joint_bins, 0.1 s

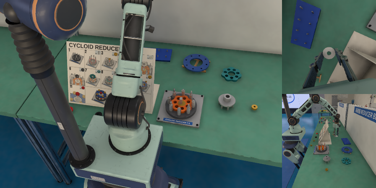R joints -1 45 18 91 -18 47 77, 564 126 89, 1 0 -100, -78 -62 0, 47. Torso joints 373. Base. Camera -479 -244 1024, 64 23 -74, 25 -96 -8

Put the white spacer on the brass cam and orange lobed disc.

136 122 128 133 131 130 122 78 128 128 128 128
